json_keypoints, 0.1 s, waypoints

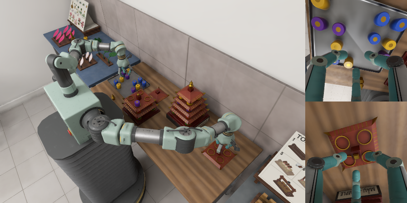R 557 -542 87, 0 0 -100, -70 71 0, 45, tips 0 -31 146, 27 15 146, -26 15 146. L 497 351 118, 0 -1 -100, 69 -72 1, 42, tips 0 29 147, 25 -14 147, -25 -14 147. Base. Camera -65 -787 1118, 39 56 -73, 78 -63 -6
{"right": {"points": [557.1, -542.7, 207.4, 580.2, -565.3, 87.3, 534.4, -519.2, 87.4], "thumb": [0.0, -30.6, 146.4], "index": [26.5, 15.0, 146.5], "middle": [-26.3, 15.3, 146.3]}, "left": {"points": [497.2, 351.7, 238.4, 518.8, 328.6, 118.6, 476.1, 373.1, 118.2], "thumb": [0.0, 28.6, 146.7], "index": [25.4, -14.1, 146.9], "middle": [-25.0, -14.3, 146.8]}, "base": [0.0, 0.0, 0.000]}

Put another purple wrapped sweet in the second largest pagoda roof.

{"right": {"points": [557.3, -543.2, 207.0, 580.2, -565.8, 86.9, 534.6, -519.9, 87.0], "thumb": [0.0, -30.7, 146.4], "index": [27.2, 14.6, 146.5], "middle": [-26.6, 15.5, 146.4]}, "left": {"points": [526.3, 431.0, 213.6, 548.5, 408.6, 93.8, 505.8, 453.0, 93.5], "thumb": [0.0, 27.1, 145.8], "index": [25.3, -14.0, 146.9], "middle": [-24.7, -14.3, 146.9]}, "base": [0.0, 0.5, 0.000]}
